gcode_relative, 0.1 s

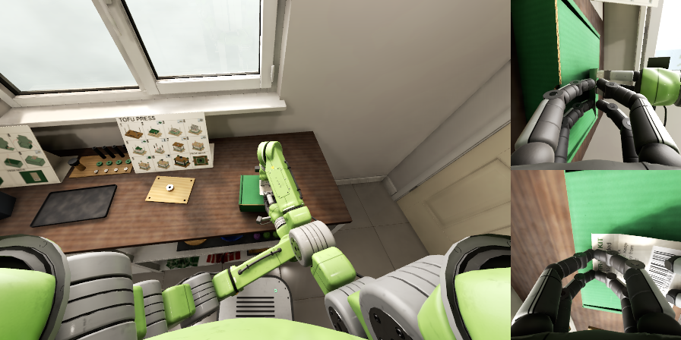R 561 -51 93, 19 1 -98, -98 1 -19, 0, tips 18 -8 146, 18 4 144, -18 4 144, -18 -7 146. L 467 -61 117, 91 24 -33, 34 -1 94, 1, tips 19 8 146, 18 -9 146, -18 -10 147, -18 8 146. Base. Head 0 54. Camera 103 0 804, 59 0 -81, 0 -100 0

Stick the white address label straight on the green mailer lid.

T1 M100 (thumb) 0.0 1.2 0.3
T1 M100 (index) 0.0 -1.1 0.5
T2 G91 G1 X-0.8 Y-0.2 Z1.0 A0.0 B0.0 C0.0 S10.3
T2 M100 (thumb) 0.0 3.0 -0.1
T2 M100 (index) 0.0 -2.5 0.0
T2 M100 (middle) 0.0 -2.9 0.0
T2 M100 (ring) 0.0 2.5 0.0
